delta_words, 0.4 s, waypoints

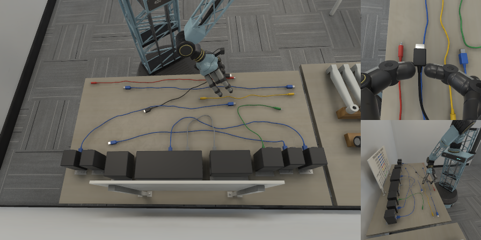R 155 887 598, 66 74 -9, -5 -8 -100, 12, tips 0 -20 159, 30 100 175, 0 15 161, -30 94 177. Base. Camera 976, -7 92 38, 100 7 0

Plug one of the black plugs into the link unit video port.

R right 74 down 2 away 14 cw 6 close 12t500517490i500500500m500475484r500500500 B500500500
